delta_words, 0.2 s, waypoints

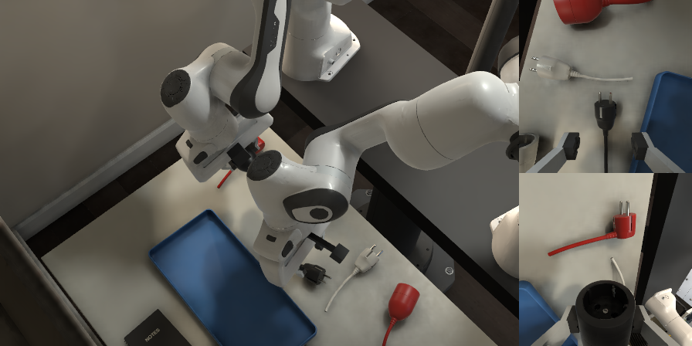R -61 1275 784, 39 92 5, 76 -36 54, 49. L 75 1308 565, 31 93 -22, -57 0 -82, 56. Camera 1393, -2 86 50, 100 2 0

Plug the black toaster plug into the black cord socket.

R right 0 close 10 L down 26 near 1 tipaway 0
